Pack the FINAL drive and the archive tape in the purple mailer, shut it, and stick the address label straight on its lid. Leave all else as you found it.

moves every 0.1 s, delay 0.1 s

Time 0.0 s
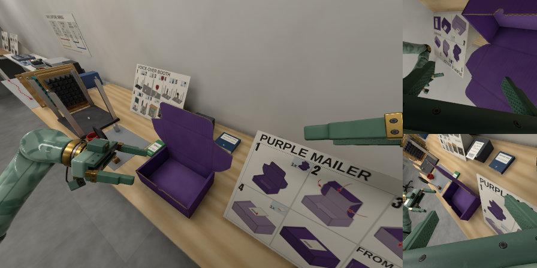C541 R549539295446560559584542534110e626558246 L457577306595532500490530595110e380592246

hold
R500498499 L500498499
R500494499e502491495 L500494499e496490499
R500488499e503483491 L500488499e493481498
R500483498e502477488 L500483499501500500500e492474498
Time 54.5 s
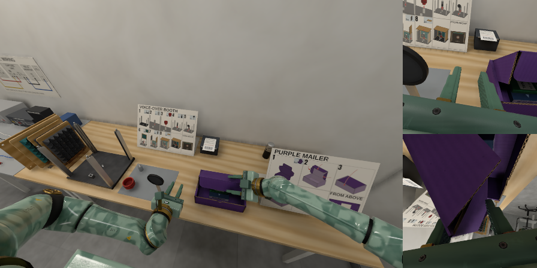C541 R527650331434557549483552416052e606589255 L466638333520532593593524472029e393588285

R498526484512500497500 L471459521503510528500e470454510
R498518484500500500500 L470462522504510528500e472454505
R498506483485500503500 L470467521504510528500e475457500
R498497484475500505500 L470472521504510528500
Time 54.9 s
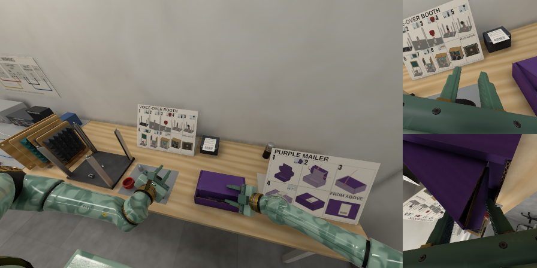C541 R526656326434557548482550415052e606592250 L455625340520535591574556462029e381568287

R498495484472500505500 L469477521504510529500
R497498484473500505500 L469481521504510529500
R496504485476500505500 L469484521503510529500
R497511488482500504500 L471487520503510527500
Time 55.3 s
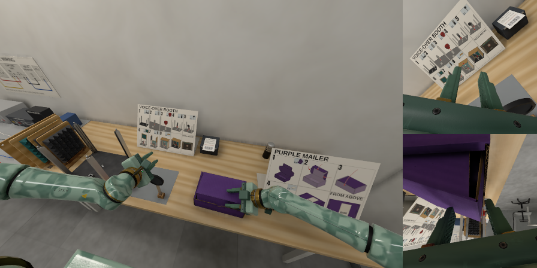C541 R525656319429566522479510403050e606588256 L440616350518540590534583456029e373555282

R498516492491499502500 L474490518503509525500
R499518496 L479493514502507519500
R500517498499500500500 L487496509501505513500
R500511500 L493498504501502507500
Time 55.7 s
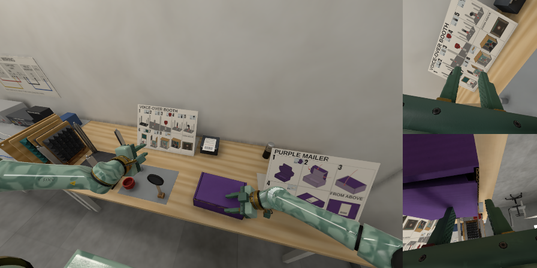C541 R525662317428566518480505402050e603592256 L433613355517542589509589456029e370550278

hold
hold
hold
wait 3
L501501501
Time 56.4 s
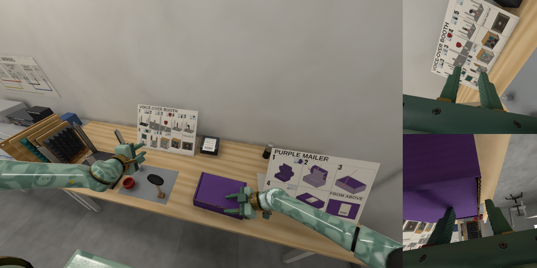C541 R525663318428566519480505402050e602592255 L432613355516542589507590457029e370550278

hold
hold
hold
R501491499
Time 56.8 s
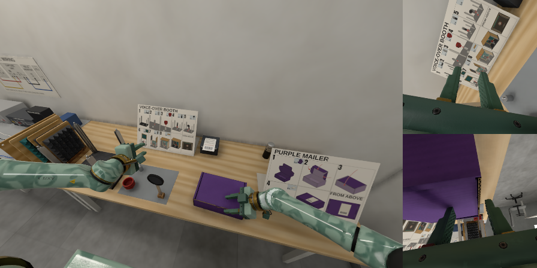C541 R525663318428566519480505402050e602592255 L433614356516542589507590457029e370551279

R502478499
R509465499e521477502
R518462496
R531466493
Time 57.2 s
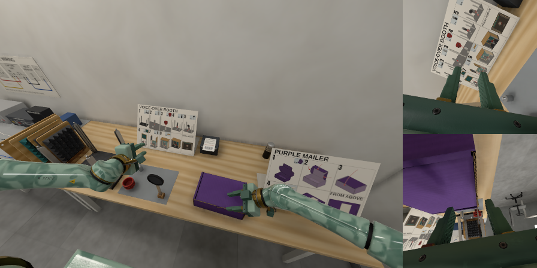C541 R529651317428567519479505402050e610584255 L433614356516542589507590457029e370551278

R542472491
R548475490
R548477490
R547478490
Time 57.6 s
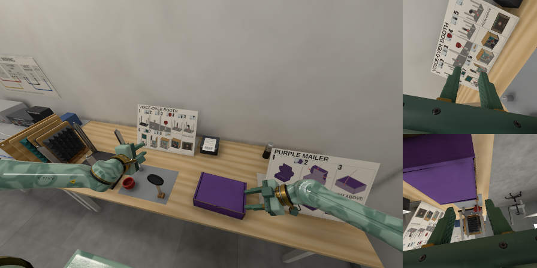C541 R550639312428567519479505402050e621576245 L433614356516542589507590457029e370551278

R543479491
R531485493
R519490496
R509496498
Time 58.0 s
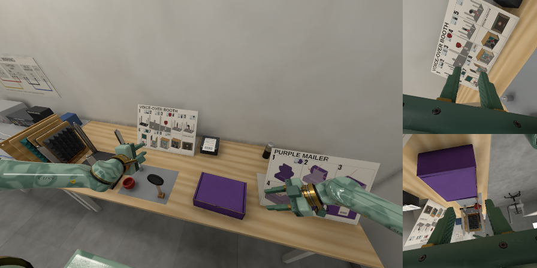C541 R561633310428567519479505402050e627570238 L433614356516542589507590457029e370551278

hold
hold
hold
B501498495
B505491481
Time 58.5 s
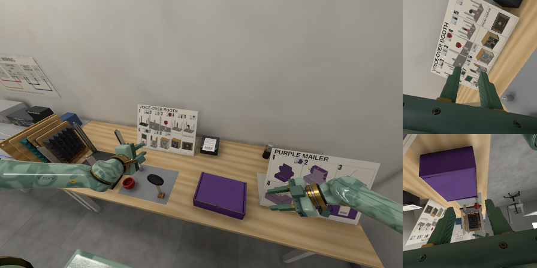C541 R562633310428567518480505402050e627570238 L433614356516542589507590457029e371551278

B510481463
B514473449
B515471444
B513474449
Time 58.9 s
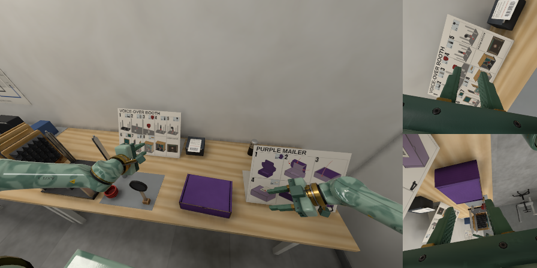C541 R561633310428567518480505402050e626570237 L432614355516542589507590457029e370550278

B509482464
B504492484
hold
hold
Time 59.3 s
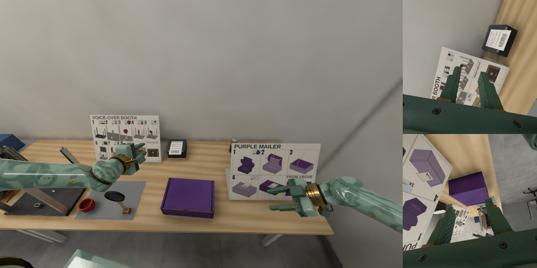C541 R562633310428567518480505402050e627570238 L433614356516542589507590457029e371551279

hold
hold
hold
hold
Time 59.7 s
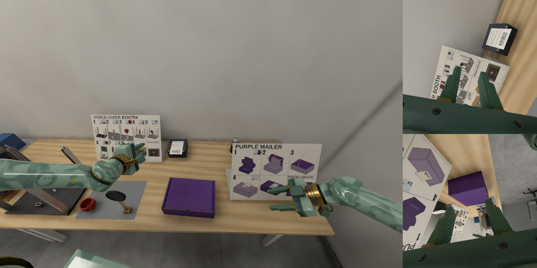C541 R561633310428567518480505402050e627570238 L432614356516542589507590457029e370551278

hold
hold
hold
L506509506501501500521
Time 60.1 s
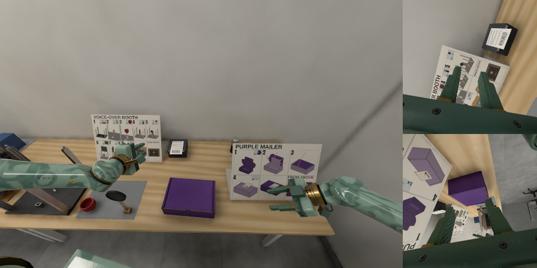C541 R562633310428567518480505402050e627570238 L433614356516542589507590457029e370551278

L511519514501502500500
L517531522501503501500
L522538527502503501500
L525542528503504501500
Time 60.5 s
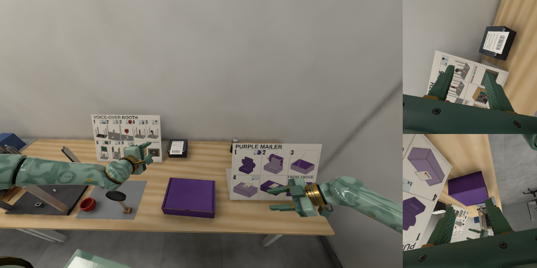C541 R562633310428567518480505402050e627570238 L440628365520539590505591459050e378558289

L524542528502504501500e536528528
L523541527502504501500e538527525
L521538526502503501500e538526520
L517529520501502501500
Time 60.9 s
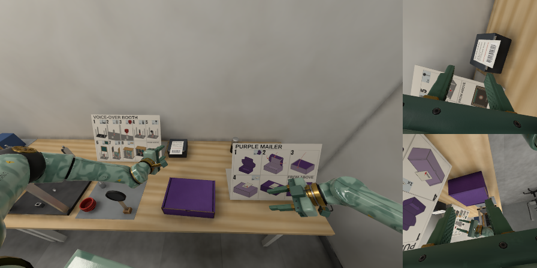C541 R562633310428567518480505402050e627570238 L449642376524537590502592462050e394570299

L511518512501502501500
L504508505
hold
hold
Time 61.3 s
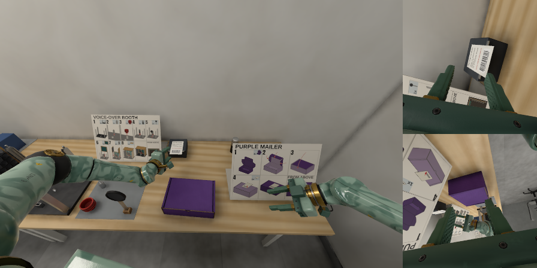C541 R562633310428567518480505402050e627570238 L451647379525536590500593463050e399574301

hold
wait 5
L503508505
L506517512
L509524518
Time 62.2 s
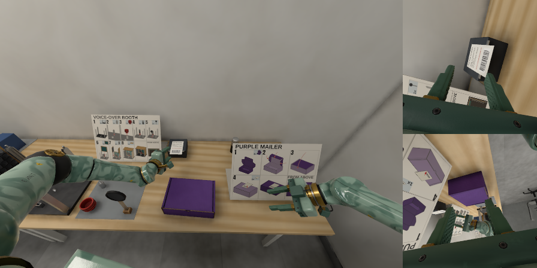C541 R562633310428567518480505402050e627570238 L452650381525536590500593463050e403576302

L509525520
L508520520
L506513518
L504509515
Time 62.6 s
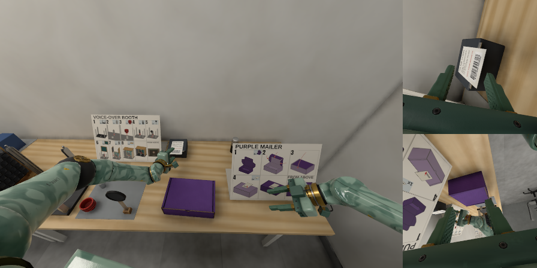C541 R562633310428567518480505402050e627570238 L455659389525536590500593463050e415583303

L503507512
L502503507
hold
hold
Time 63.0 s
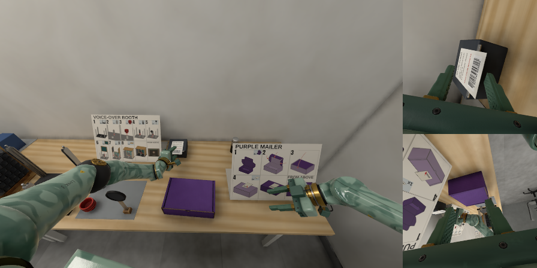C541 R562633310428567518480505402050e627570238 L457661393525536590500593463050e420586303

hold
L500500500500500500460
L500500500500500500460
L500500499500500500460
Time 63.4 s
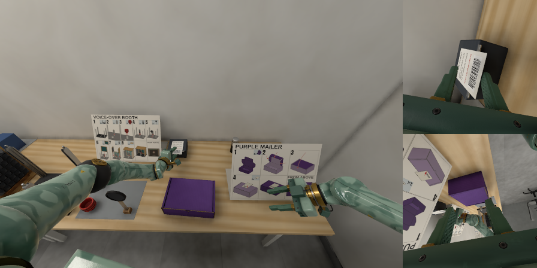C541 R562633310428567518480505402050e627570238 L457661393525536590500593463011e420586303

hold
hold
hold
hold
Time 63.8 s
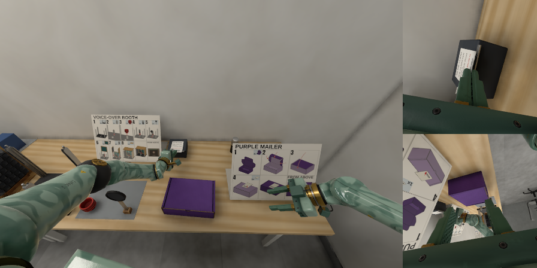C541 R562633310428567518480505402050e627570238 L457661393525536590500593463000e420586303

hold
hold
hold
R491502504500501500460 L499492495
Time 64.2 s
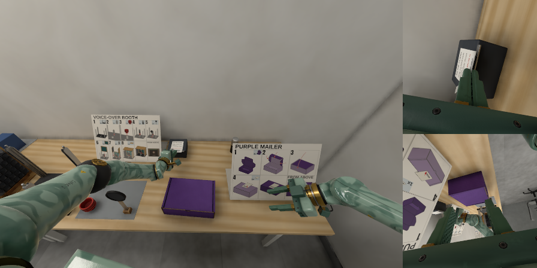C541 R561633310428567519479505402050e627570238 L457661393524536590500593463000e420586303

R480504509499501500460 L499482489e477483504
R467506514499502499460 L500472482e466475504
R459508518499503499486 L501463479e463472502
R455510520499503499500 L504463472e464475497
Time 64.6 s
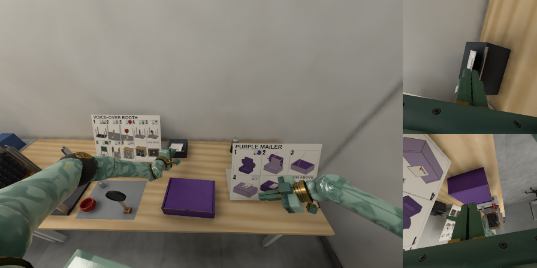C541 R547636317429567520477503403000e622574246 L457648386525536590500593462000e408577304

R456510521498503499500 L508468465500501500500e470481493
R455510521499503499500 L513479458e478491491
R455510521499503498500 L517489453501502500500e485500491
R455510521499503498500 L519495449e490506490
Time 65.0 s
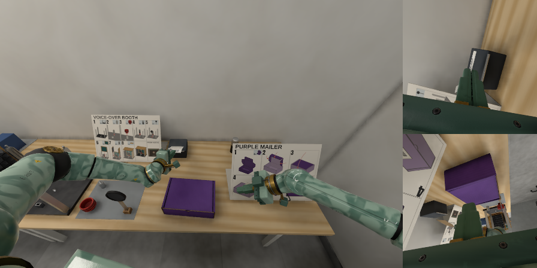C541 R528641326431569521473502404000e611579259 L462641368526536589499593462000e398572301

R455509521499504499500 L519495448500502500500e493508490
R457509520499504499500 L520495449500502499500e495510490
R461509517499503499500 L519496448500502499500e498514490
R472506513499502499500 L519496449501502500500e500516490
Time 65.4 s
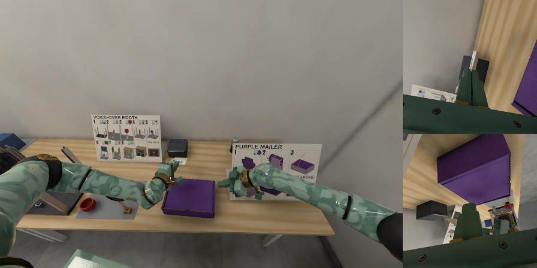C541 R512644332432570522469500405000e597583270 L469639350528537589499592462000e396576297

R483504508 L519496449501502500500e503518490
R493502504 L520496449500502500500e505520489
L520496449500502500500e507522488
L519496451e509523487
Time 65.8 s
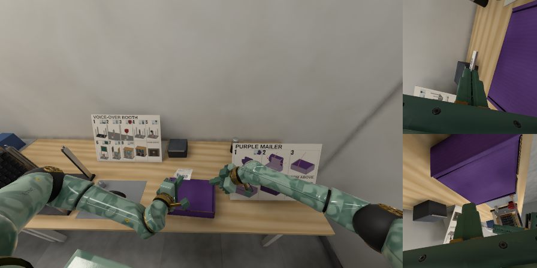C541 R508645335433571522468500405000e592583273 L477637329530537588498593462000e397584292

R501499499 L516496456501501500500e510522487
L512497467
L508498480500501500500
L504499491
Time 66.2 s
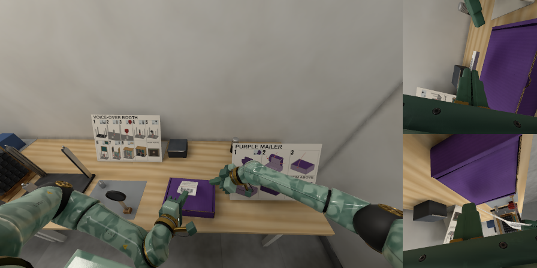C541 R508645335433571522468500405000e592583273 L483636314531537588497593462000e401591288

hold
R500500500
hold
hold
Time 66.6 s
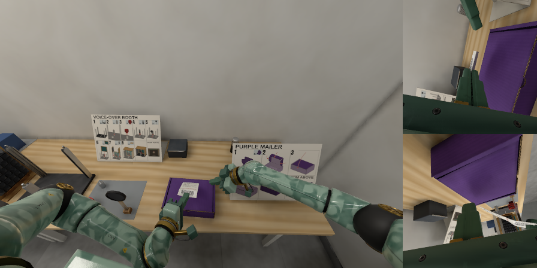C541 R508645335433571522468500405000e592583273 L483636314531536588497593462000e401592288

hold
L500510505502500499500
L501522510503500499500
L502532514504500500500
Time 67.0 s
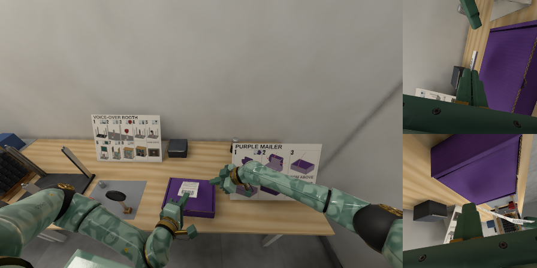C541 R508645335433571522468500405000e592583273 L483642317532533589498594465000e402593288

R499500500 L502536515504500500500e517509502
R491503503 L501533509498500500500
R481507507 L500526501491500501500
R471511510 L499520496485500501500
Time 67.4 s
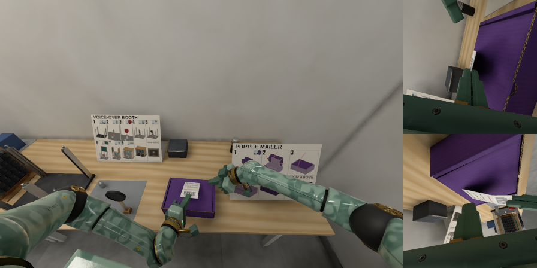C541 R503648337433571522468500405000e588585274 L483655320531539587498592460000e407595288

R467513512 L499514497482500501500
R466514511 L500509499483500501500
R468515509 L500505500486500501500
R471516506 L500502500491500501500e499490509
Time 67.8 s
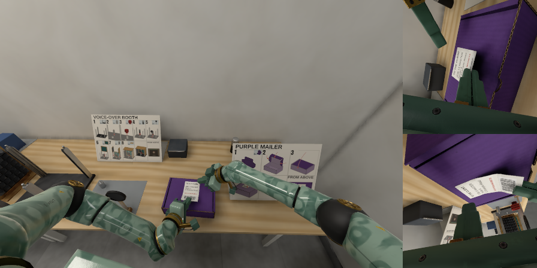C541 R491653340433571522469500405000e573588277 L483659319531556577497582443000e406592291

R475516504 L500500500495500501500
R483516502 L501500499
R491516500 L501500499499500500500
R497513501
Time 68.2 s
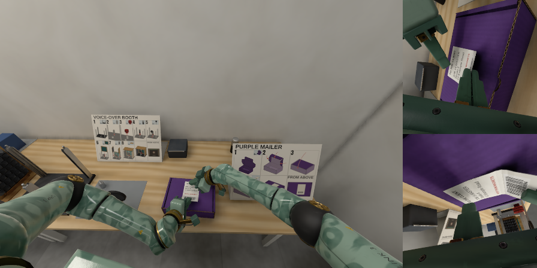C541 R483661341433571522468500405000e560591277 L484659319530559575496579439000e406590293

R500511500
R500505500
hold
hold
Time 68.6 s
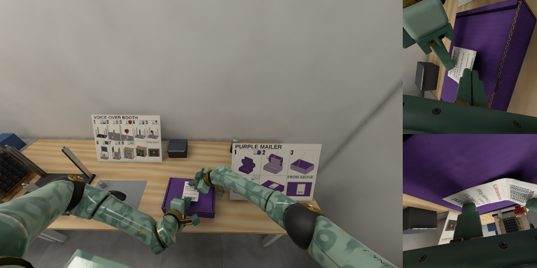C541 R482662342432570523468500405000e558592277 L483659319530559575496579439000e406590293

hold
L500500500500501500514
R502504499
hold
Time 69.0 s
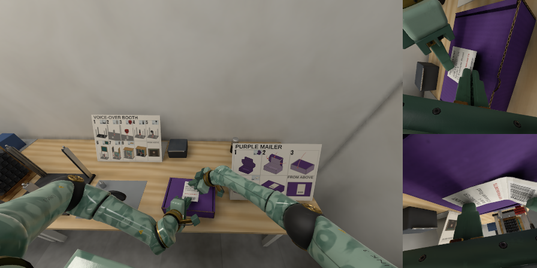C541 R482662342432570523468500405000e558592277 L483659319530559575496579439014e406590293

L500499498
L499498491
L497497482
L491493477
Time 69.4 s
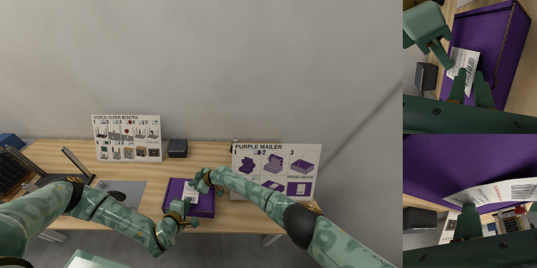C541 R482662342432570523468500405000e558592277 L483658314531559574496579439014e405591292

R502503499 L484487478
R502498499 L472482488e473485494
R502493496 L463480499e466473497
R500492485 L459478505e462467495
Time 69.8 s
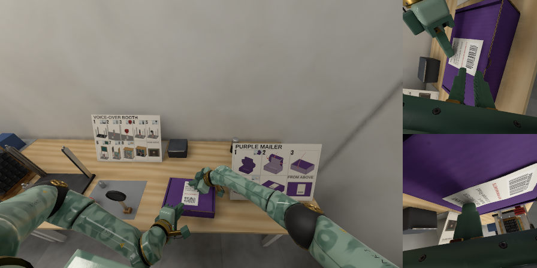C541 R483660340433571522468500405000e560592277 L470651310531560574496579439014e394586288

R498495472e528498499 L458477506e462464491
R498503473 L459479505e464463488
R499507484 L461480505
R499509494 L470485504
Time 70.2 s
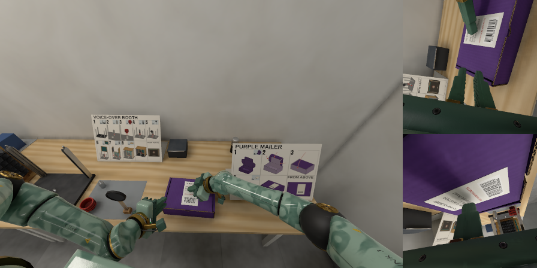C541 R482661332433571523468500405000e568592276 L455643312531559574496579439014e379570283

R500507499 L481491503
L492495502
hold
R501498499
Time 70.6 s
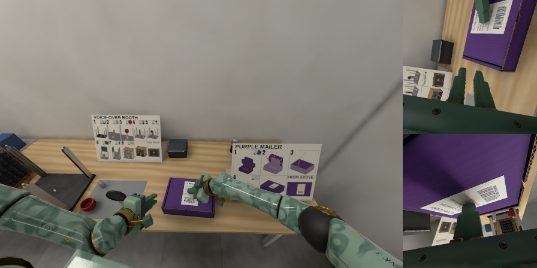C541 R482662332432570523468500405000e567593275 L450640313531559574496579439014e375566280

R500493497 L500500500
R499491484
R498495472
R498502475
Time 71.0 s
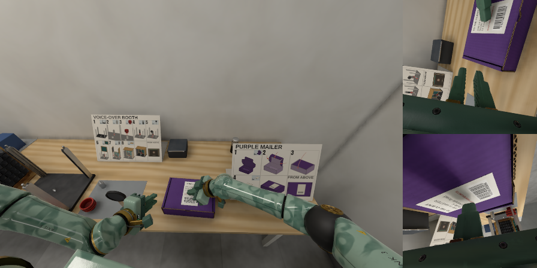C541 R481660325433571523468500405000e572592275 L450640313531559574496579439014e375566280

R499508486
R500510494
R500507498
R500504499
